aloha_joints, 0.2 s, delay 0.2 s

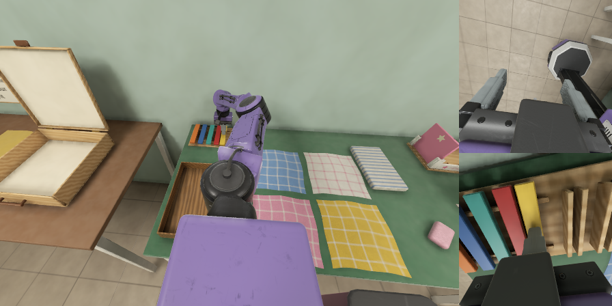R joints 88 107 61 50 -46 -79 53, 140 -817 46, 0 0 -100, -100 1 0, 0. L joints 92 113 121 124 -1 -159 85, 270 471 352, 0 0 -100, 0 -100 0, 94. Torso joints 753. Base. Head -86 48. Camera 56 -79 687, 5 -67 -74, -100 -7 0
[1.604, 1.975, 2.107, 2.169, -0.018, -2.780, 1.491, 1.00, 1.543, 1.860, 1.059, 0.880, -0.807, -1.386, 0.918, 0.00, 0.753, 0.000, 0.000, 0.000, -1.501, 0.838]

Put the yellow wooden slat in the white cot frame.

[1.603, 1.974, 2.108, 2.169, -0.018, -2.780, 1.492, 1.00, 1.552, 1.848, 1.022, 0.868, -0.792, -1.362, 0.901, 0.00, 0.753, 0.000, 0.000, 0.000, -1.500, 0.838]
